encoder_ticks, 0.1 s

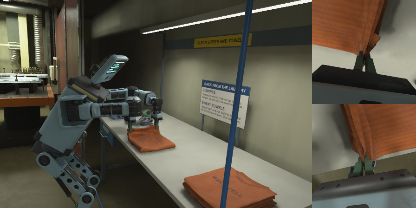R joints 126 5 -95 106 -87 87 79, 381 47 876, 2 -5 -100, 38 -92 5, 7. L joints 127 27 -101 83 -82 79 77, 587 130 875, 2 -6 -100, -37 93 -6, 8. Torso joints 356. Base. Camera 405 -1514 1404, 10 98 -20, 99 -9 6
3482,2101,963,3258,1057,3034,2948,7,3496,2352,901,2989,1112,2951,2922,8,356,0,0,2048

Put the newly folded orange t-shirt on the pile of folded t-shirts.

3492,2118,980,3264,1075,3042,2937,5,3510,2332,905,2968,1123,2979,2926,5,356,0,0,2048
